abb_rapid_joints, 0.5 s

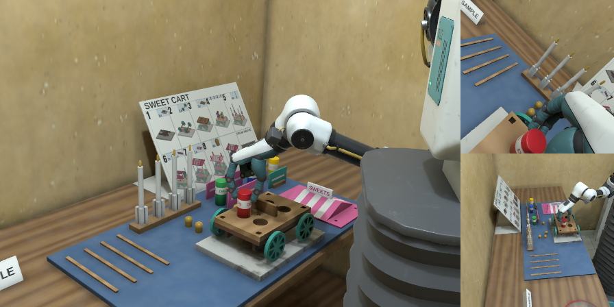R joints -14 17 126 5 -75 26, 371 -297 149, 3 6 -100, 97 -26 1, 26, tips 15 25 125, 24 66 125, 6 65 125, -10 43 56, -22 42 51. Torso joints 448. Base. Camera 219 711 617, 17 -92 -34, -98 -20 3
MoveAbsJ [-13.7,17.5,126.4,4.9,-75.3,26.4], vmax, fine, tool0;
g_MoveTo 25.8;
Set_thumb [14.9,24.9,124.9];
Set_index [23.6,65.9,125.3];
Set_middle [6.3,65.5,125.3];
Set_ring [-10.2,42.6,56.0];
Set_little [-22.1,42.0,51.1];
Set_torso [448.1];
Set_base [0.0,0.0,0.0];

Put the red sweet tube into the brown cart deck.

MoveAbsJ [-13.7,17.5,126.5,5.0,-75.4,26.5], vmax, fine, tool0;
g_MoveTo 31.0;
Set_thumb [14.6,21.3,124.7];
Set_index [24.0,69.0,125.4];
Set_middle [6.3,68.7,125.2];
Set_ring [-10.3,42.6,55.7];
Set_little [-21.4,41.2,50.7];
Set_base [-0.1,0.0,0.0];
